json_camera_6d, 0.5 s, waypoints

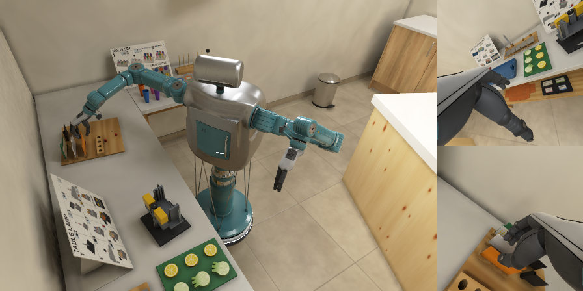R -729 -58 1518, -9 77 63, -93 17 -33, 29, tips 15 24 124, 24 69 126, 6 69 125. L 251 129 1121, -3 75 66, 50 -56 66, 96, tips 15 12 123, 21 -106 124, 4 -106 125. Base. Camera 1129, 3 -75 -66
{"right": {"position": [-0.729, -0.058, 1.518], "rotation": [0.360, 0.616, -0.700, -0.929, 0.169, -0.330], "gripper": 0.029, "thumb": [0.015, 0.024, 0.124], "index": [0.024, 0.069, 0.126], "middle": [0.006, 0.069, 0.125]}, "left": {"position": [0.251, 0.129, 1.121], "rotation": [-0.866, -0.346, 0.360, 0.498, -0.560, 0.662], "gripper": 0.096, "thumb": [0.015, 0.012, 0.123], "index": [0.021, -0.106, 0.124], "middle": [0.004, -0.106, 0.125]}, "base": [0.000, 0.000, 0.000]}

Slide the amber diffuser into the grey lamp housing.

{"right": {"position": [-0.778, -0.101, 1.576], "rotation": [0.322, 0.631, -0.706, -0.942, 0.136, -0.307], "gripper": 0.029, "thumb": [0.015, 0.024, 0.124], "index": [0.024, 0.069, 0.126], "middle": [0.006, 0.068, 0.126]}, "left": {"position": [0.251, 0.129, 1.122], "rotation": [-0.866, -0.345, 0.361, 0.499, -0.560, 0.662], "gripper": 0.096, "thumb": [0.015, 0.012, 0.123], "index": [0.021, -0.106, 0.124], "middle": [0.004, -0.106, 0.125]}, "base": [0.000, 0.000, 0.000]}
